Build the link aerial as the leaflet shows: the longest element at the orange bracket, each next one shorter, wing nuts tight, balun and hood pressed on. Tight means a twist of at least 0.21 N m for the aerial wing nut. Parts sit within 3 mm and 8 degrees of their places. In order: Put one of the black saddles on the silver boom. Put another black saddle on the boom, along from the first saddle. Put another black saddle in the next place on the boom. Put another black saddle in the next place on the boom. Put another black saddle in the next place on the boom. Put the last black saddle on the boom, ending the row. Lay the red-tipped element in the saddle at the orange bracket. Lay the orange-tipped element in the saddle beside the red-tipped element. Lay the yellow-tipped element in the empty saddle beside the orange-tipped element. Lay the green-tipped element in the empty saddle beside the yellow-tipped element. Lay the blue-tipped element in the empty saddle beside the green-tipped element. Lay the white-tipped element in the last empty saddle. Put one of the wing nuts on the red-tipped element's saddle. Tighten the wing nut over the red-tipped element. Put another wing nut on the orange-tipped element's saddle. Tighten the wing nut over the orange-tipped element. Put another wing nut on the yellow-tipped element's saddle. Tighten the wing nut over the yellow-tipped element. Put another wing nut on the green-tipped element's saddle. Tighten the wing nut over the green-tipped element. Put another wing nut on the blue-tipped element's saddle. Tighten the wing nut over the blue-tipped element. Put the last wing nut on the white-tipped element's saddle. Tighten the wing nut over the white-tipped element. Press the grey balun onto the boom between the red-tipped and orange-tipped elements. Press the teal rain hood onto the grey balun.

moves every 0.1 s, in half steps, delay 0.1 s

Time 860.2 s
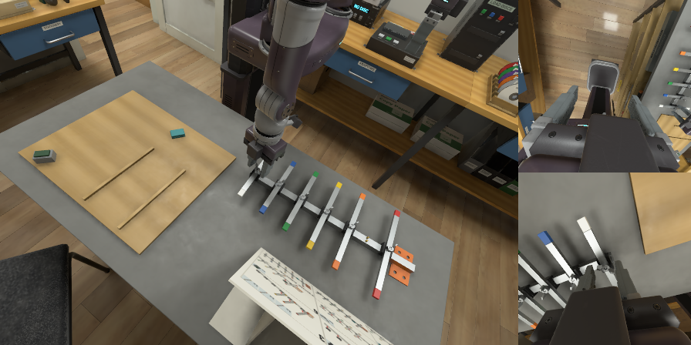C555 R521638351500600500421500561038e523511361 L619572422500600501445501416094e591481476

hold
R500498504500498500500
R500498502500500500462
hold
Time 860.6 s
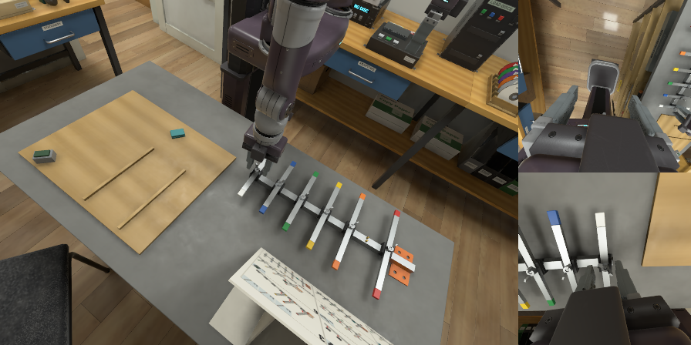C555 R521638351500600500408500540038e522511361 L619572422500600501445501416094e591481476

hold
hold
hold
hold
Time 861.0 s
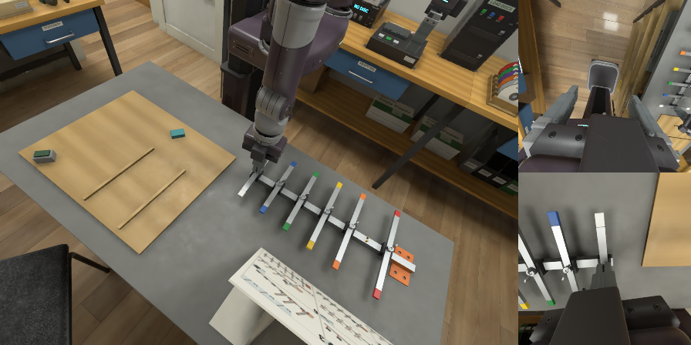C555 R521638351500600500408500540002e522511361 L619572422500600501445501416094e591481476

R502500502500544500500
R502500502500586500500
R502500502500598498500
R502500500500598498500
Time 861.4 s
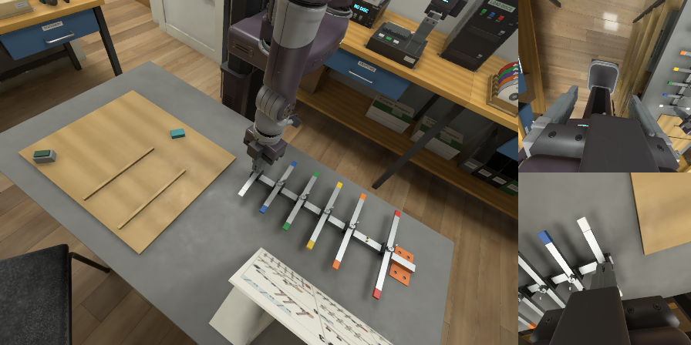C555 R521638351500600500432500573002e523511360 L619572422500600501445501416094e591481476

R502500500500602498500
R502500498500600498500
R502500498498600498500
R502500498498602498500
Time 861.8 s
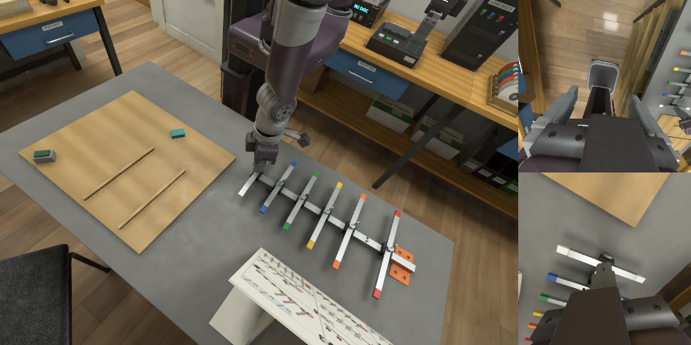C555 R521638352499600500491500600002e523511360 L619572422500600501445501416094e591481476

R502500496498602496500
R502500496498600496500
R502500496498600496500
R502500494498600496500
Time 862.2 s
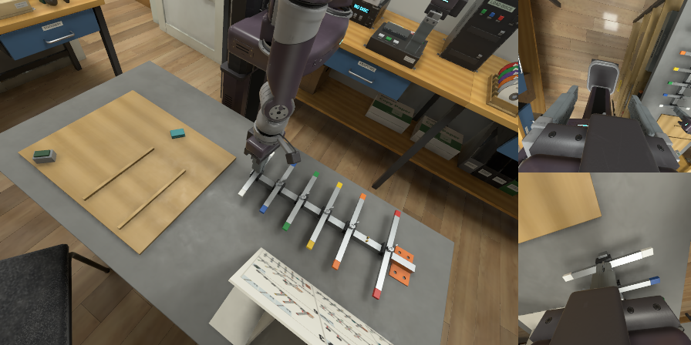C555 R521638352499600501569500572002e523511360 L619572422500600500445501416094e591481476

R502500494498600498500
R500500494496602498500
R500500494496602498500
R501500492498594498536
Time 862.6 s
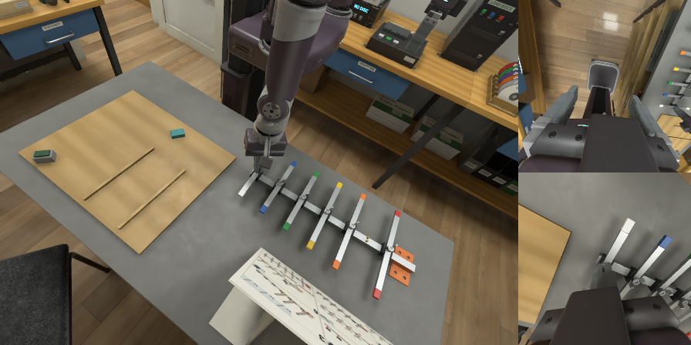C555 R521638352500600501600500504002e523511360 L619572422500600500445501416094e591481476

R501498492498558500500
R498498498498520500500
hold
R500496502498492500500
